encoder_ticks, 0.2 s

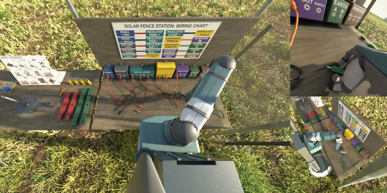R joints 34 66 121 -47 26, 443 -228 -2, 22 17 -96, 58 -82 -1, 16, tips 17 25 107, 17 69 108, 6 43 74. Torso joints 786. Base. Head 0 64. Camera 2 173 896, 44 0 -90, 0 -100 0
2440,2803,3429,1511,2342,16,17,25,107,17,69,108,6,43,74,786,0,0,2048,2049,2775

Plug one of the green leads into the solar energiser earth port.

2440,2806,3427,1510,2342,16,17,24,107,17,69,108,6,44,73,786,0,0,2048,2049,2775
